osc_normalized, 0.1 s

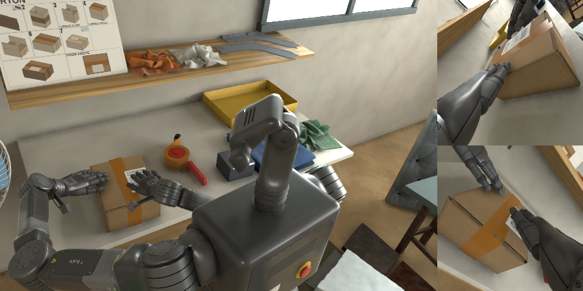R 468 35 888, 23 -11 -97, 97 -4 24, 28, tips 55 104 75, 27 143 97, 4 151 105, -18 145 98, -40 123 85. L 598 203 865, 18 -21 -96, -26 93 -26, 30, tips 56 -104 74, 27 -144 96, 4 -154 101, -18 -143 100, -40 -123 85. Base. Camera -330 449 1805, 60 -53 -60, -60 -79 10

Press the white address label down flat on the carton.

[0.026, -0.012, -0.013, 0.000, 0.000, 0.000, 0.40, 0.000, 0.000, 0.000, 0.000, 0.000, 0.000, 0.000, 0.000, 0.000, 0.000, 0.000, 0.000, 0.000, 0.000, 0.000, 0.000, 0.000, 0.000, 0.000, 0.000, 0.000, 0.40, 0.000, 0.000, 0.000, 0.000, 0.000, 0.000, 0.000, 0.000, 0.000, 0.000, 0.000, 0.000, 0.000, 0.000, 0.000, 0.000, 0.000, 0.000]
